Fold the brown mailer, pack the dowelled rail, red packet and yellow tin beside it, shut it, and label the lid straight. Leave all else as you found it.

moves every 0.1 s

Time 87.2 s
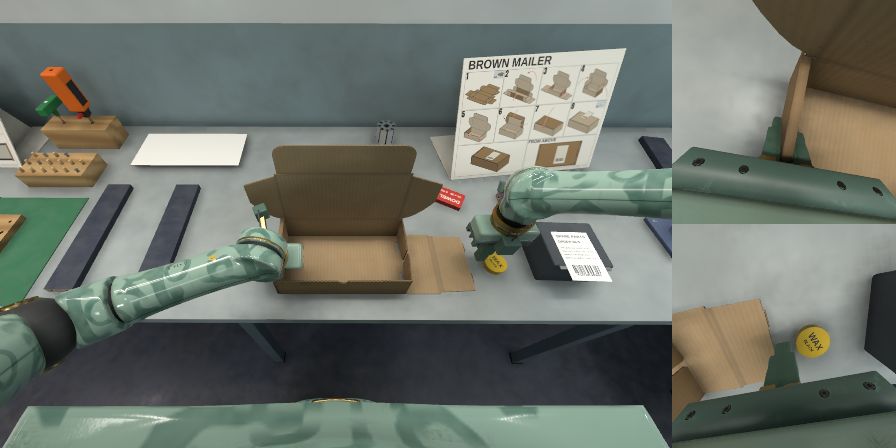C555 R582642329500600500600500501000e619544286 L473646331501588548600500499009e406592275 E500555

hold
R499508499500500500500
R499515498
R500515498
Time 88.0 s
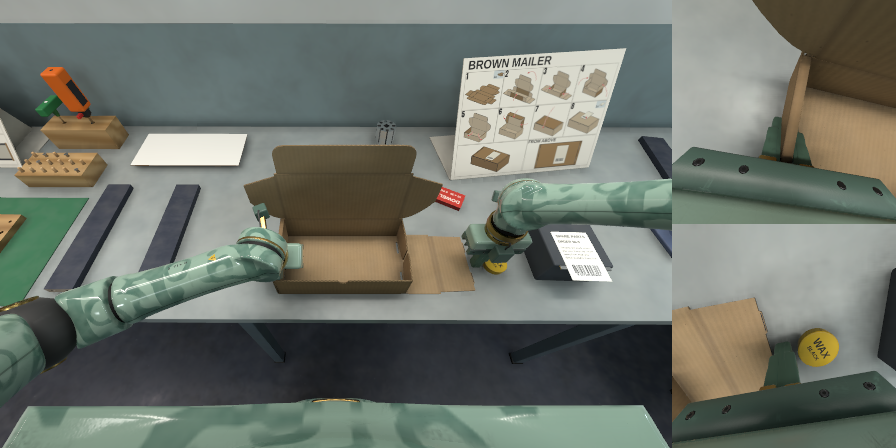C555 R582649329500600500600500501000e618548287 L473646331501588548600500499009e406592275 E500555

hold
hold
R497502500
R494502500
R492501500e496498505
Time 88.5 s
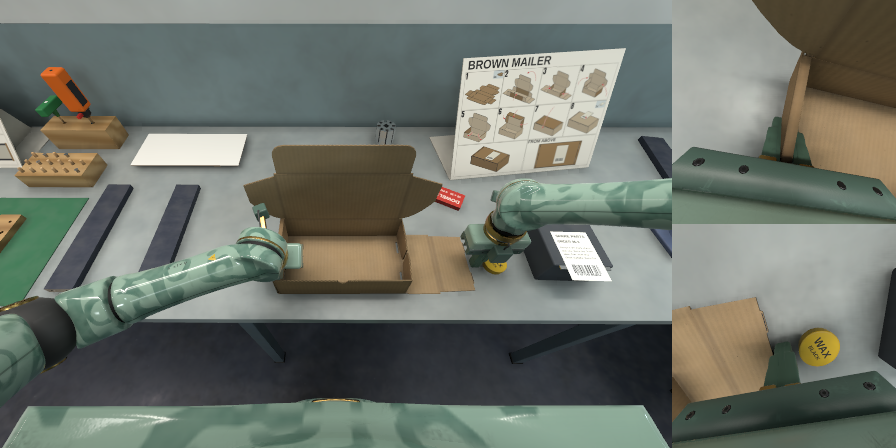C555 R581649329501600501600499500000e617548287 L472646331501588548600500499009e406592275 E500555

R491500500
hold
R497498500
R497492501500500497500e500499500
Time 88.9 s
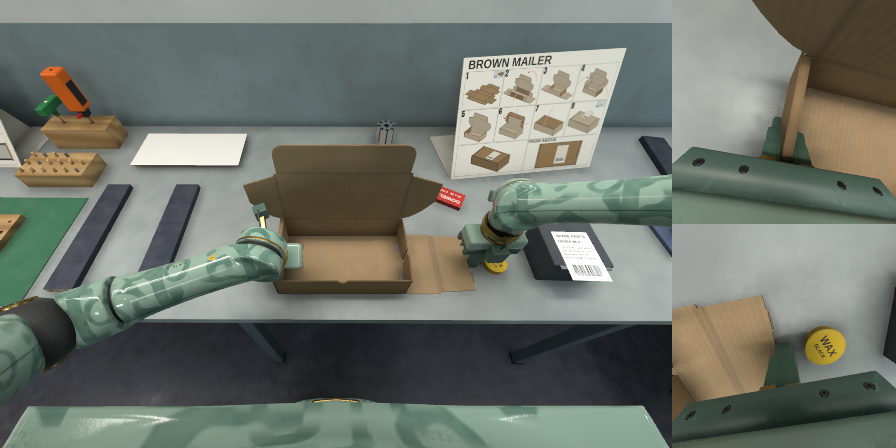C555 R580648328501600500600499501000e616547288 L472646331501588548600500499009e406592275 E500555

R497486501500500493500e499499501
R496483501500500491500e496494505
R494482501500500491500
R492482500500500493500
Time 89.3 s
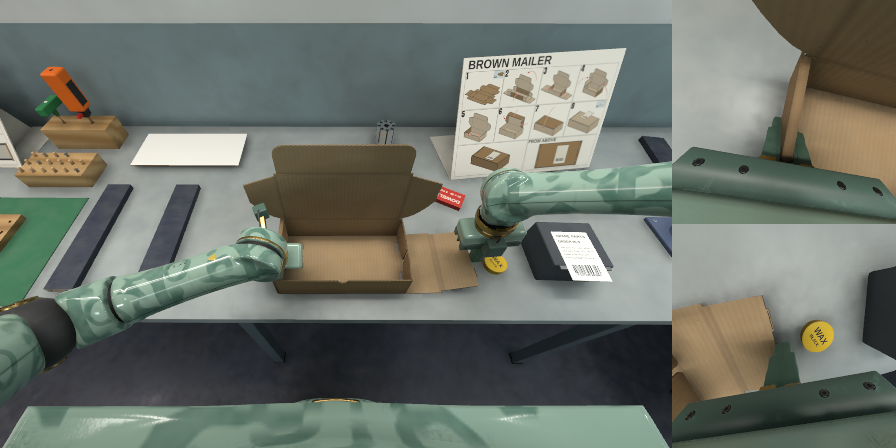C555 R579641329515599501599485500000e615544290 L472646331501588548600500499009e406592275 E500555

R490483500500500496500
R489485500499500502500
R488488500500499508500
R489492500501499515500
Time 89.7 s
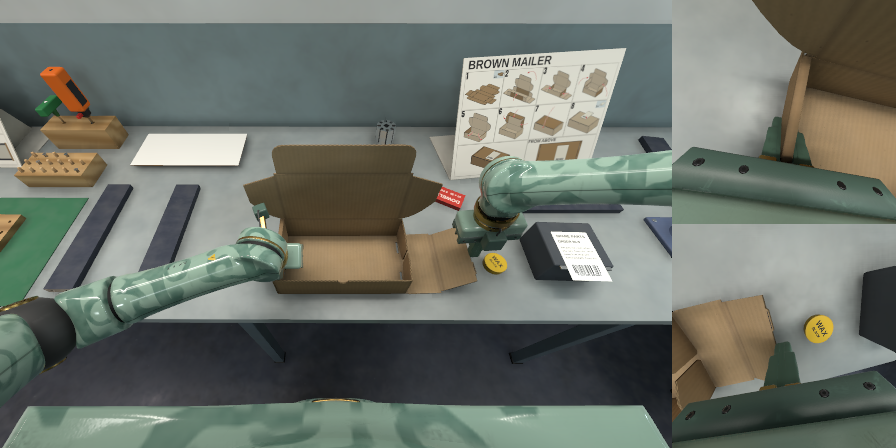C555 R576635328510599501599490500000e615541290 L472646331501588548600500499009e406592275 E500555

R491495500501500520500
R494499500501500523500
R496502500502499525500
R497504500502499527500
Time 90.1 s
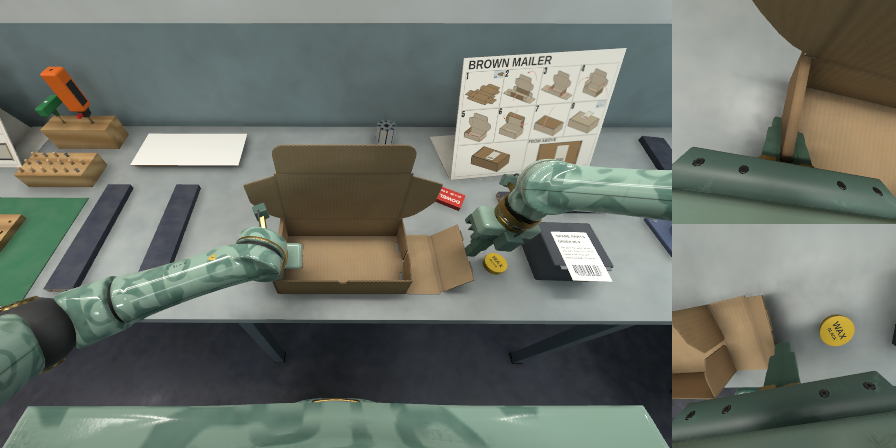C555 R574635328478597503597522501000e624544280 L472646331501588548600500499009e406592275 E500555

R498506501502499529500
R495508501502498530500
R494508501502498528500
R495505502502499518500 L498507503
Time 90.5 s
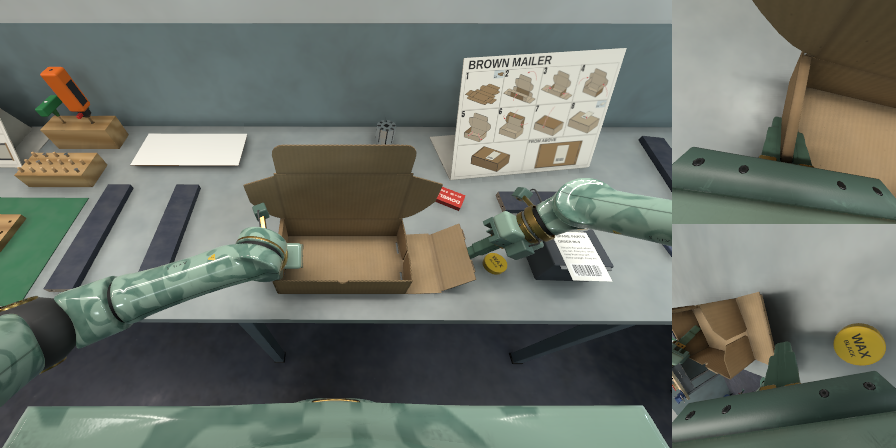C555 R573638328442581505581558504000e628552271 L472646331501588548600500499009e406592275 E500555

hold
hold
R499500500
R499501500500500501500
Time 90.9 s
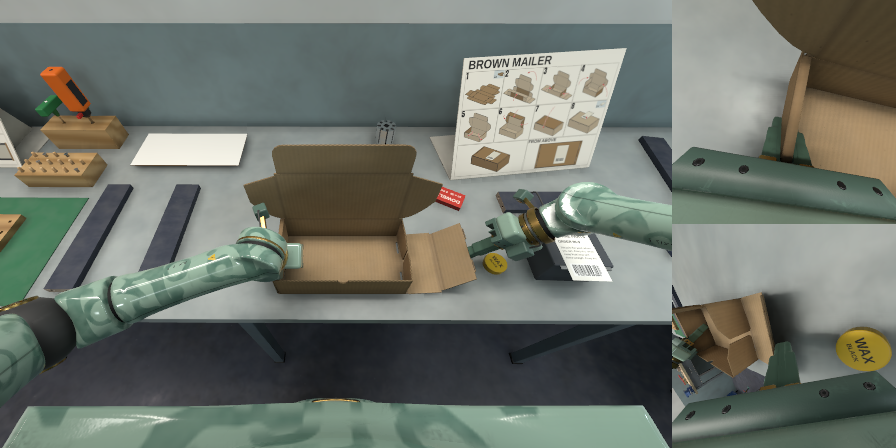C555 R572638329440580505580560505000e628554271 L472646331501588548600500499009e406592275 E500555

R494501500501500505500
R488501501502500508500
R486501501502499508500
R486500501502499506500
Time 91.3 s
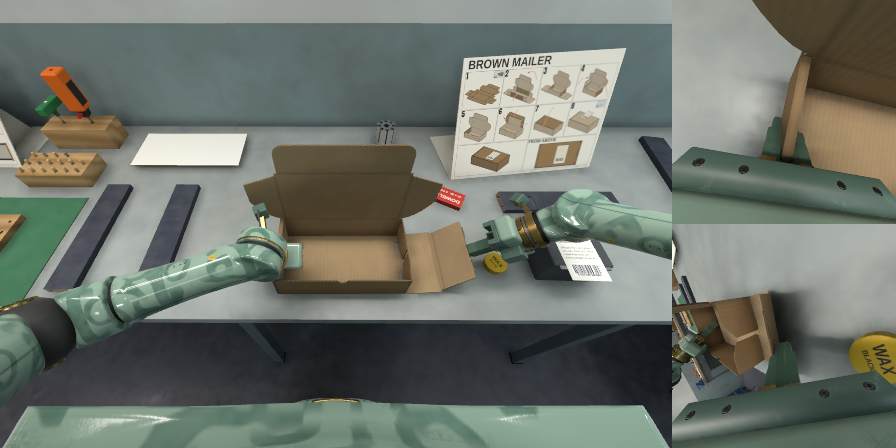C555 R568639329432573507574567507000e627557270 L472646331501588548600500499009e406592275 E500555

R484496500503500502500
R481493500504500498500
R481492500503500494500
R481491500501501491500e498484512
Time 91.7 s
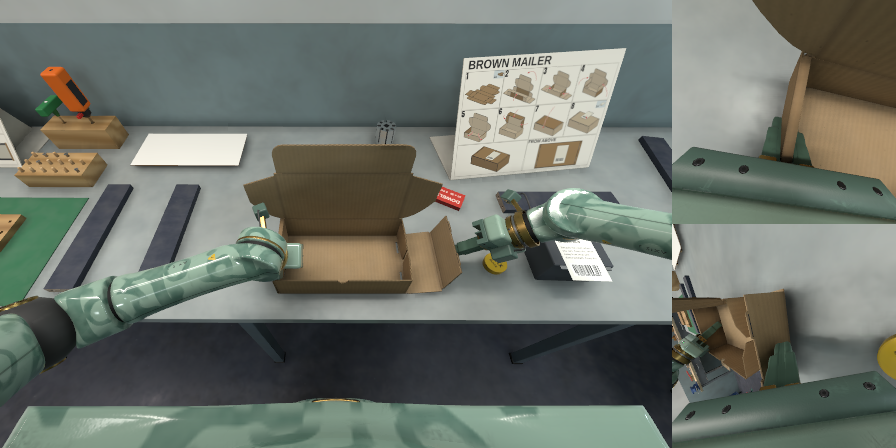C555 R562636329436576511577564509000e628555270 L472646331501588548600500499009e406592275 E500555

R479489500500501489500
R477486501500501489520
R478488501500501490500
R480491500500501492528
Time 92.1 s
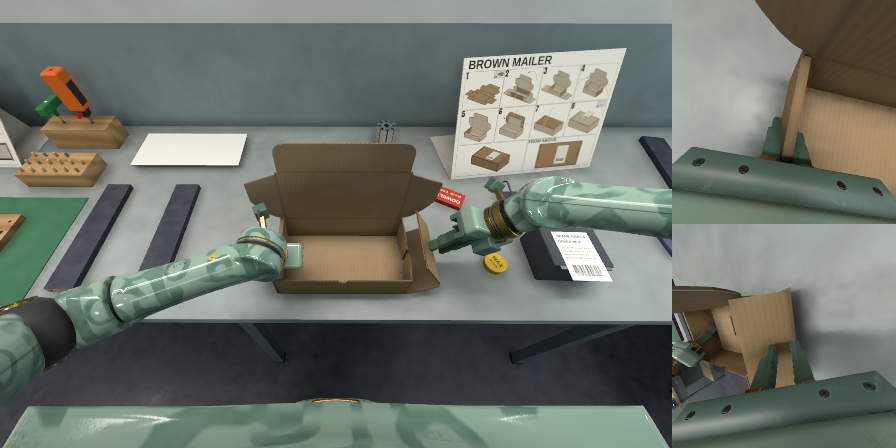C555 R553631329448584512585552508034e625547277 L472646331501588548600500498009e406592275 E500555

R482493500500501494500
R482494501500501496520
R483496501500500497500
R484498501499500497510
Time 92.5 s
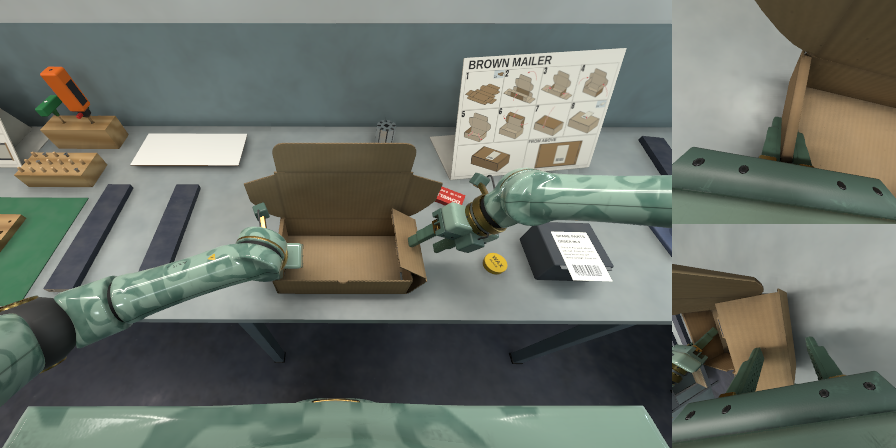C555 R546628329452587513588547507070e622545282 L472646331501588548600500498009e406592275 E500555

R484500501499500497500
R485502501500500498500
R490503501
hold
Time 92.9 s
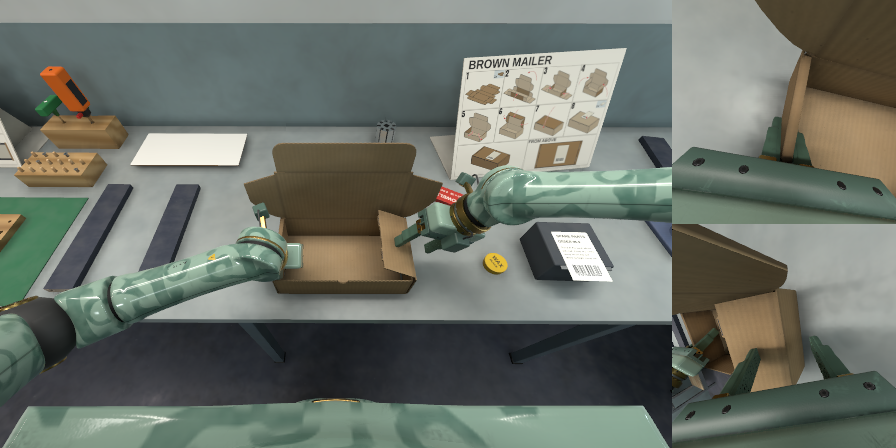C555 R541629329454588513589545507070e618545287 L473646331501588548600500499009e406592275 E500555

hold
hold
hold
R494501500500500499488
R490502499500501499500
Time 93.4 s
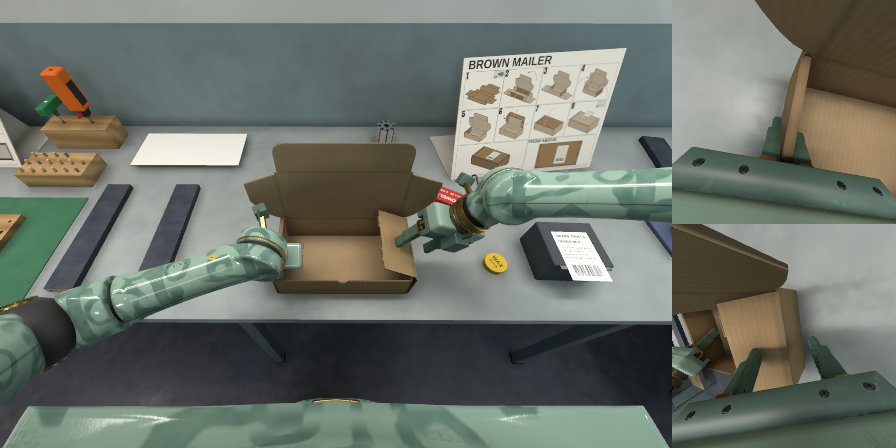C555 R540629329454588513589545507057e618545287 L472646331501588548600500498009e406592275 E500555

R489504499500501497500e489497511
R490506499500501493491
R494510500501502486500
R498515500503503480492
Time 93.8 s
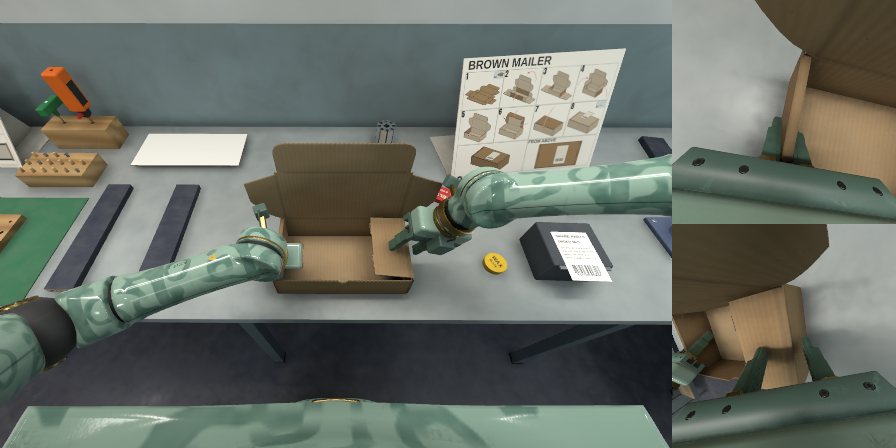C555 R537631329464592514593536505049e612544293 L472646331501588548600500498009e406592275 E500555

R502518500507504478500
R504518501509504480492
R502517507512504482500
R500516512515504485506
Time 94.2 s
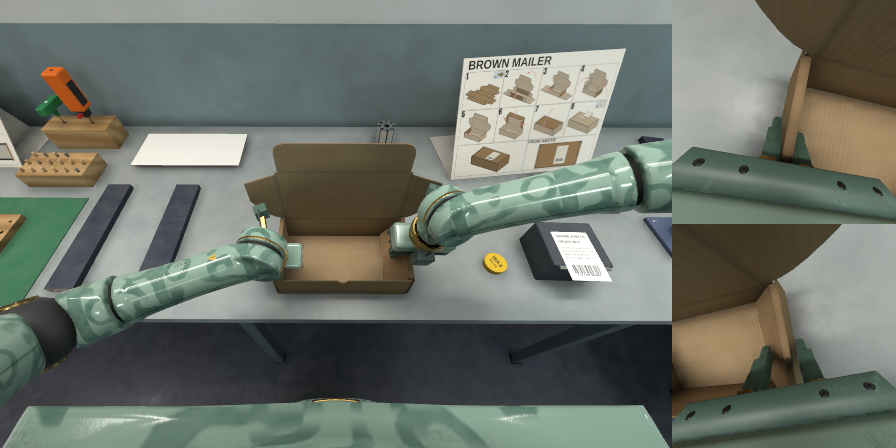C555 R537638329492596527600508502033e601546301 L473646332501588548600500499009e406592275 E500555

R499514514517503491500
R499511511517501497500
R503507507513500499500
R505504504507500500481
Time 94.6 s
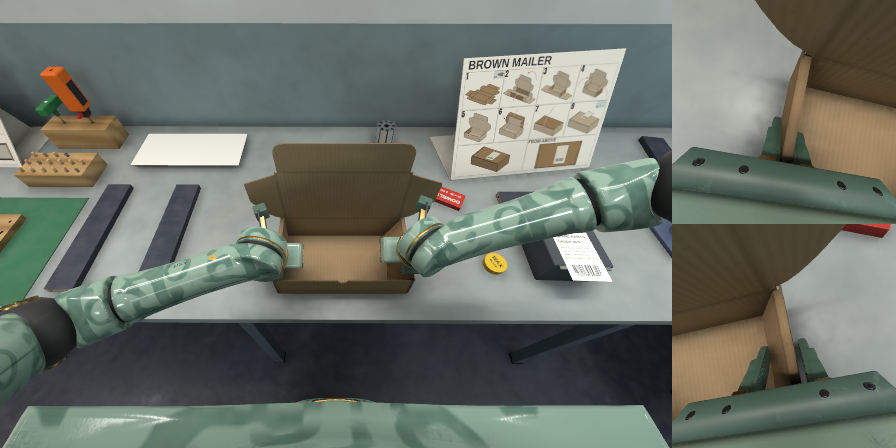C555 R537642333500588548600500500040e596553301 L472646331501588548600500499009e406592275 E500555

R507502503503500500500
R508502502501500500465
L497507502503499501500
R506503501
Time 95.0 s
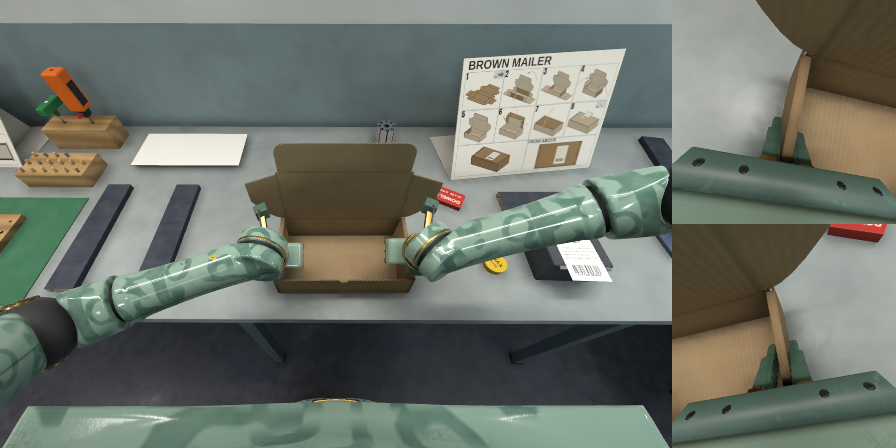C555 R539642334498586550600502500011e599554300 L473646332501588548600500499009e406592275 E500555

hold
hold
R502506501500500499497
R502509501
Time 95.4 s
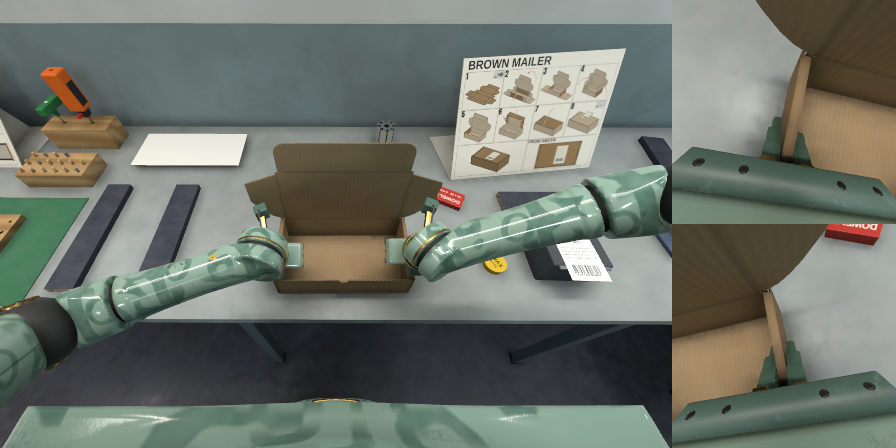C555 R539642334500586551600500500009e598554300 L473646332501588547600499499009e406592275 E500555

R502513501
R502517501499500500508e496508500
R502520500499500500500e494509501
R502517501500500500508
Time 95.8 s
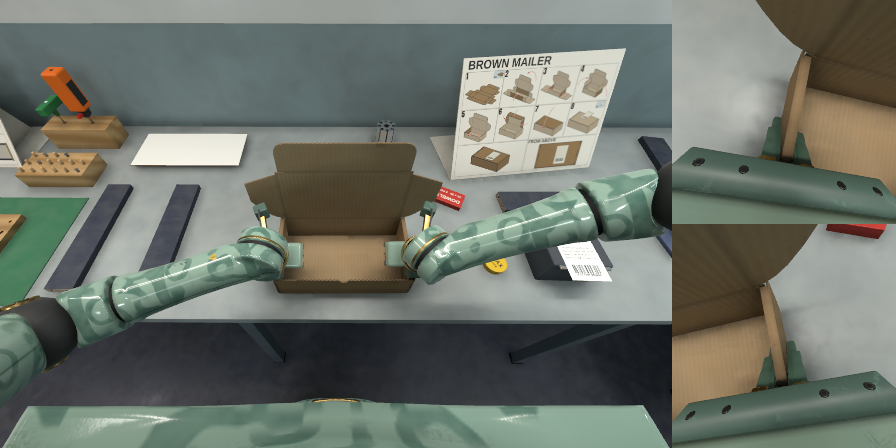C555 R539645334500586551600500500010e597555300 L473646332501588548600499499009e406592275 E500555

R502514500
hold
hold
hold
E494498
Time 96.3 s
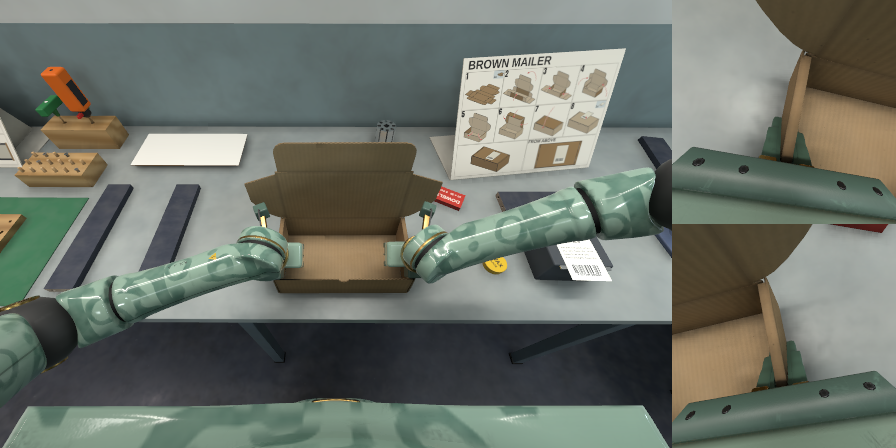C555 R540646334500587549600500500009e597555301 L473646332501588548600499499009e406592275 E500555

E475491
E445482
E412472
E382462
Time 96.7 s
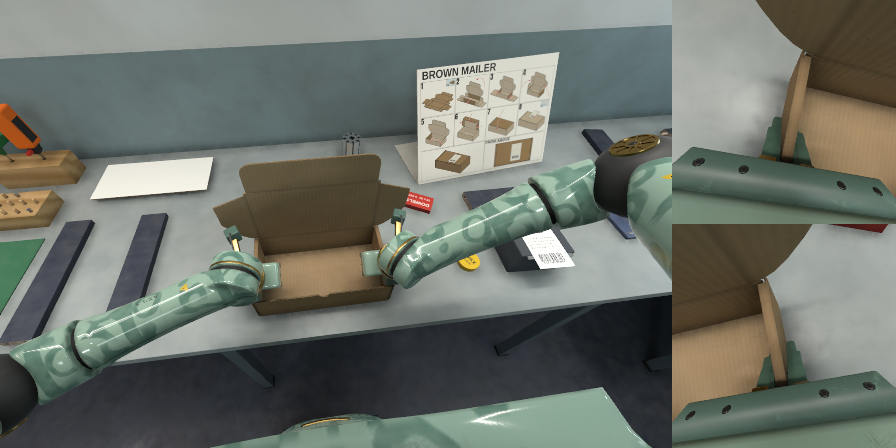C551 R521647338491587548598500517009e584556316 L456647324493588547599499517009e400593257 E490552

L497507502 E359455
E345450
E342449
E349452
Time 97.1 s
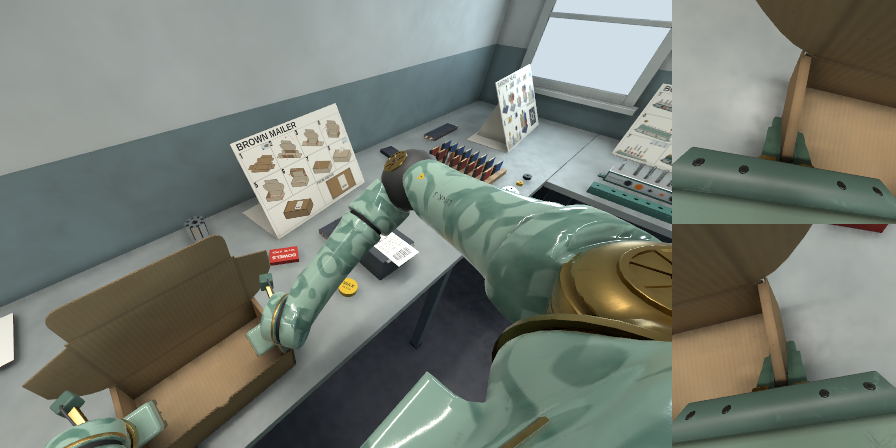C540 R456651327465587534570500571009e520560346 L411651278467588534571499571009e405597191 E454540

E367458
E393466
E427476
hold
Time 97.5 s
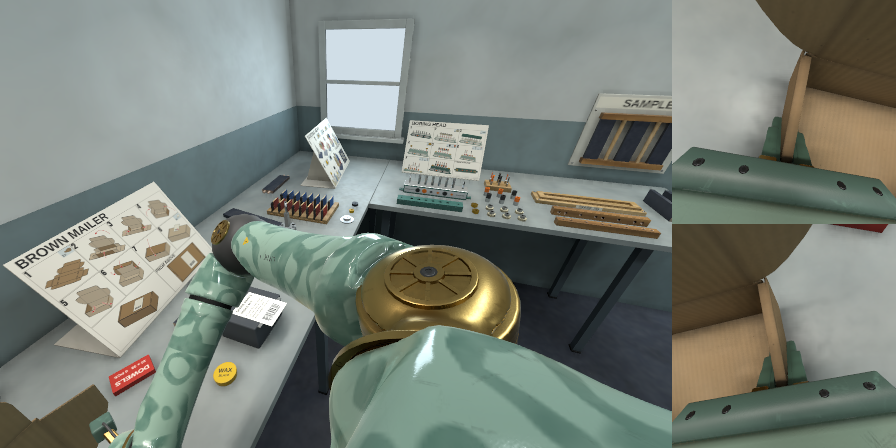C531 R415654292453587513527500596009e462563339 L399654228454588514528499596009e435601148 E426531

hold
hold
R499511502501500502500
hold
hold
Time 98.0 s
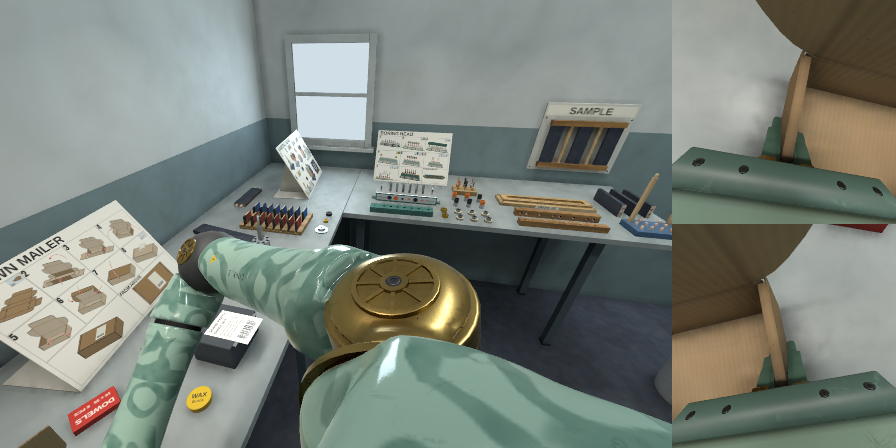C530 R411655287453587510521500598009e455564336 L399655221454588511522499598009e440601144 E422530

hold
E505502
E523508
E551517
E585527
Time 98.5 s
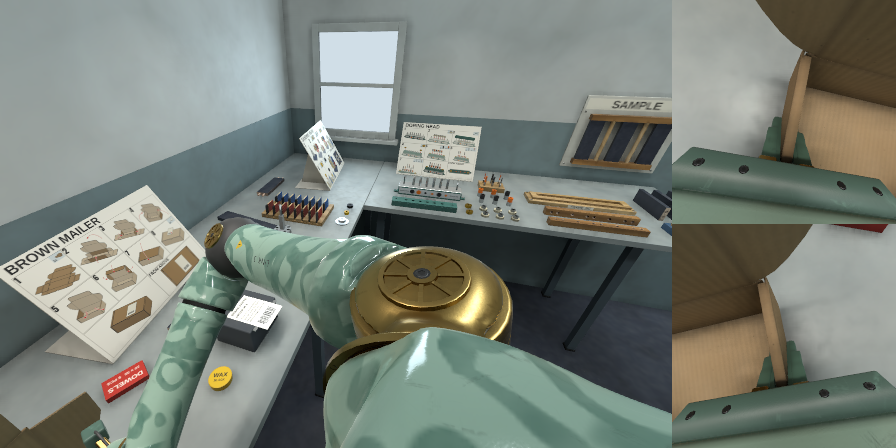C532 R418654297454587516533500595009e468563341 L399654233455588516533499594009e431600152 E429532

E615537
E639544
E653549
E658551
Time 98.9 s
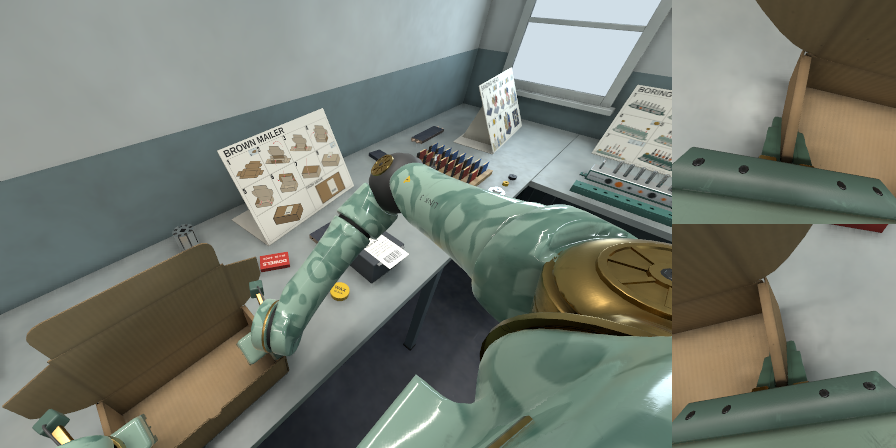C542 R469650333470587538579500562009e535559343 L418650290471588538579499561009e401596205 E462543

E652549
E636544
E610535
E577525
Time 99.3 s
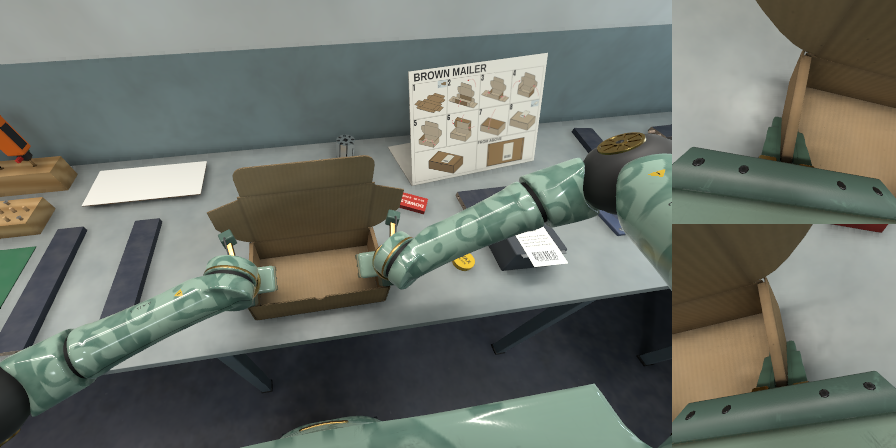C553 R529647337495587548599500510009e590555310 L463647328496588547600499509009e403593265 E494553

hold
hold
hold
hold
hold
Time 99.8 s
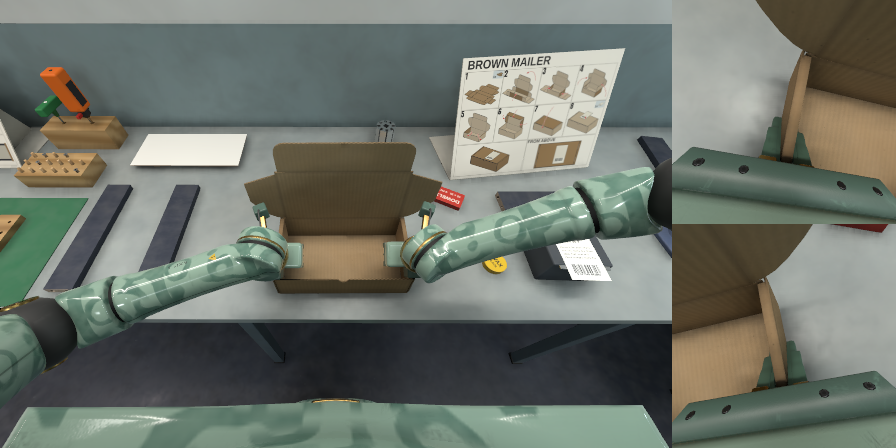C555 R539646334500587548600500500009e597555301 L473646332501588548600499499009e406592275 E500555

hold
hold
R500501501500500500500 L500501501500500500500
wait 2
L500501500
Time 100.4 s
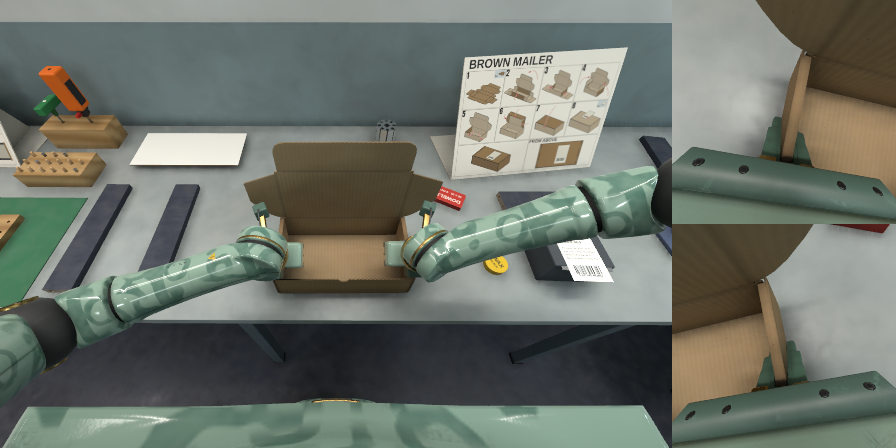C555 R539645333500588548600500500010e597554300 L473646331501588547600499499009e406592274 E500555

hold
R500500500500500500500 L500500500
hold
hold
L500500499
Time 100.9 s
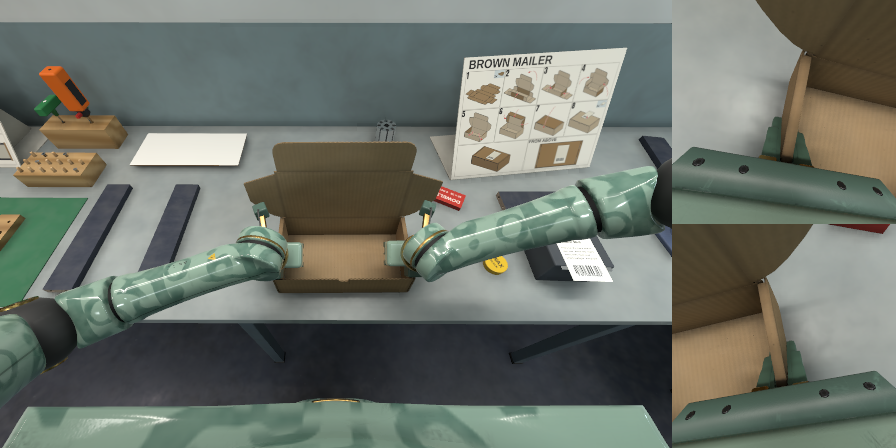C555 R539646333500588548600500500009e597554300 L473646331501588548600499499009e406592274 E500555

R500500499500500500525 L500500499500500500526
hold
hold
hold
R500500500 L500501500
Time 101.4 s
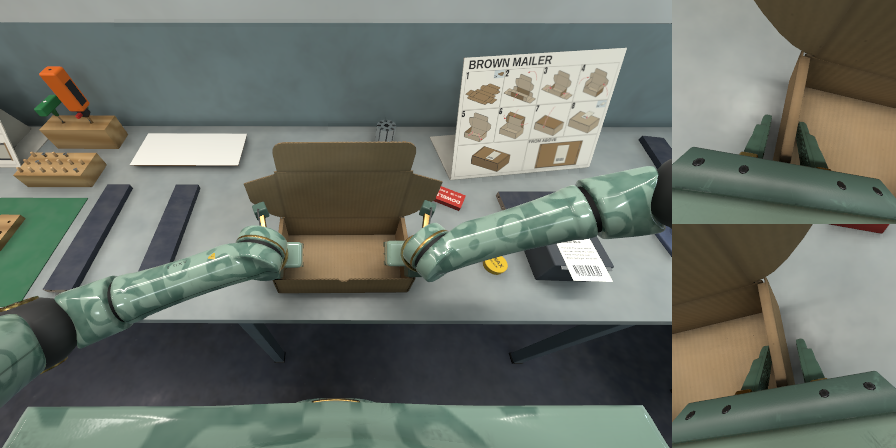C555 R539645333500588548600500500034e597554300 L473646331501588547600499499035e406592274 E500555

R501487500503500500500 L499492501502500501500
R502470501 L498480501503500501500
R504457500e511472500 L499469501
R507452500500500499503 L500463500
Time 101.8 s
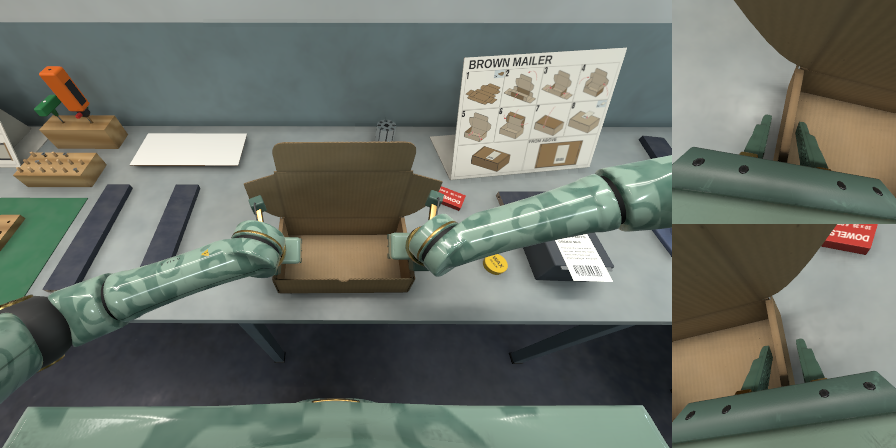C555 R540635333500586550600500500034e601548300 L472638332500587550600500499035e405591275 E500555

R516456500 L500461500
R529464501499501500500 L500461500
R541473501499502500500 L501472500
R550479501499502500504 L501488500
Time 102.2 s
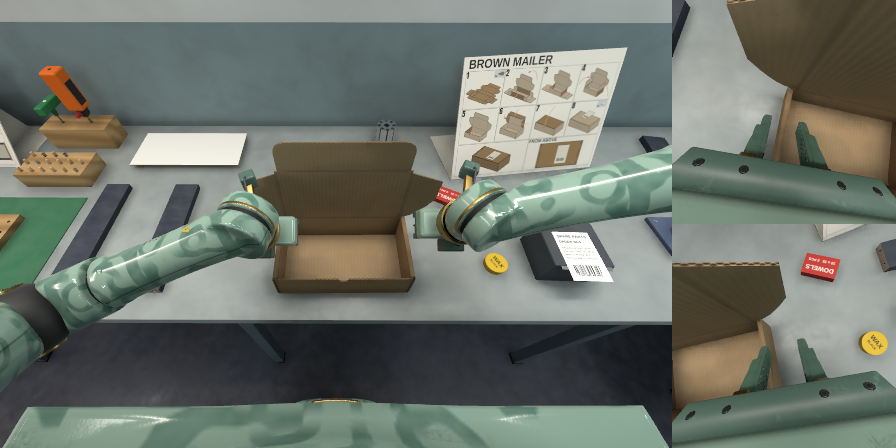C555 R551619333501587550600500499037e613537292 L472623331500587550600500499035e405589278 E500555

R553485503499503500500
R552488507498504500512 L500500500
R547495515497506501500
R540502525496508501515
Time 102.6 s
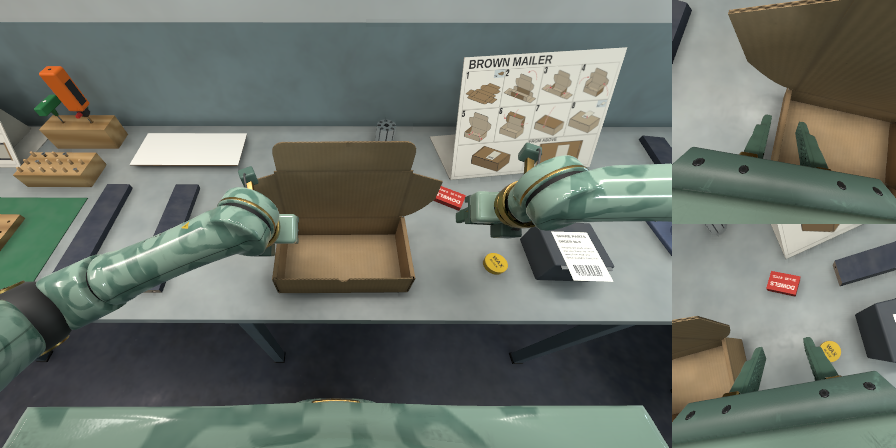C555 R573614337502588547600501493053e626533277 L472623332500587550600500499035e405589279 E500555

R531510536495511501500
R521514544494513501517
R513516549493515501500e469501538
R505516551492516502517 Le498497501
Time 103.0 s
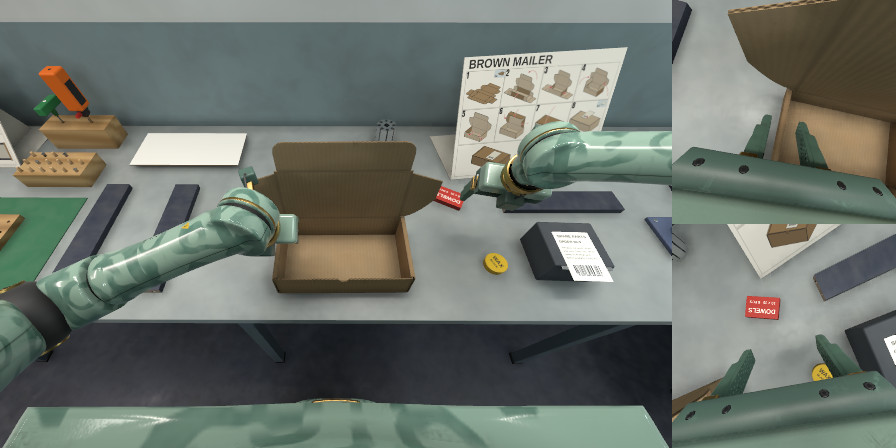C555 R583619354508592538597502475085e620534285 L472623332500587550600500499035e406589278 E500555

R499515551492516502500
R495516549493515502507
R487516539494512501500
R478515526496510501500
